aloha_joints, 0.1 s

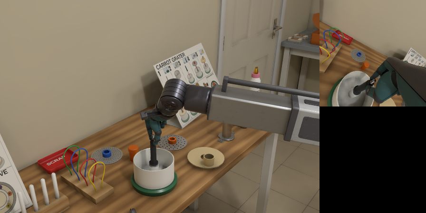R joints -23 95 177 -29 -70 52, 763 221 1050, 2 0 -100, 90 -43 1, 0, tips 15 33 122, 16 63 122, 7 33 70, -8 28 64, -17 31 56. Torso joints 691. Base. Camera 131 945 1635, 57 -69 -44, -77 -63 -2
[-0.397, 1.659, 0.177, -0.501, -1.222, 0.911, 0.00, 0.015, 0.033, 0.122, 0.016, 0.063, 0.122, 0.007, 0.033, 0.070, -0.008, 0.028, 0.064, -0.017, 0.031, 0.056, 0.691, 0.000, 0.000, 0.000]

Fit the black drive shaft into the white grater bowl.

[-0.374, 1.667, 0.170, -0.480, -1.204, 0.917, 0.10, 0.015, 0.025, 0.122, 0.016, 0.071, 0.122, 0.007, 0.033, 0.074, -0.008, 0.028, 0.067, -0.017, 0.031, 0.058, 0.691, 0.000, 0.000, 0.000]
